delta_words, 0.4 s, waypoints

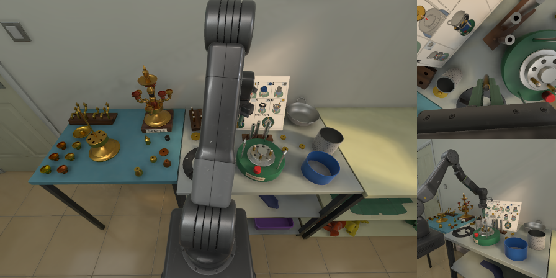R 144 633 676, -1 100 0, 77 1 -63, 11. Base. Head 0 48. Camera 1575, 0 75 67, 100 0 0

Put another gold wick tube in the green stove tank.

R right 124 down 7 near 86 ccw 10 close 4 B500500500
